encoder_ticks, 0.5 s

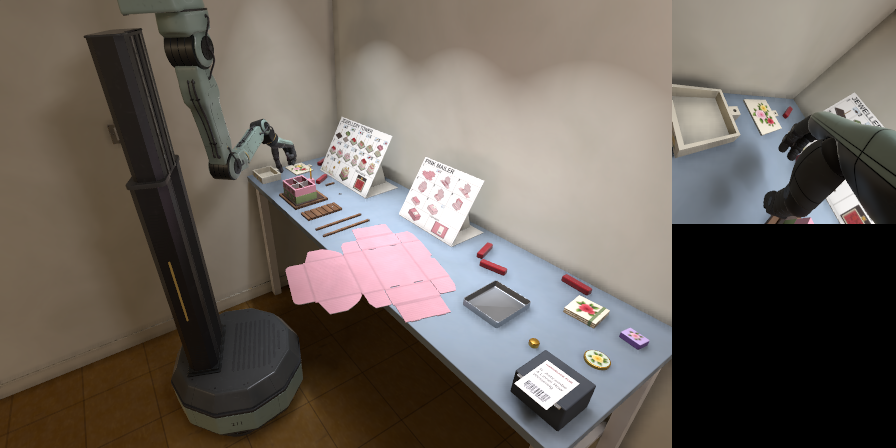R joints -68 4 98 -18 -65 15, 327 483 112, 16 -3 -99, 60 80 7, 64, tips 20 14 149, 31 98 150, 8 95 150, -14 49 80. Torso joints 784. Base. Camera 321 -1343 824, 11 86 -50, 99 -15 -5
1273,2098,3164,1841,1313,2218,64,20,14,149,31,98,150,8,95,150,-14,49,80,784,0,0,2048

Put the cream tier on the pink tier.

1156,2274,2882,1692,1250,2665,28,20,33,149,31,76,150,8,79,150,-14,49,80,784,0,0,2048
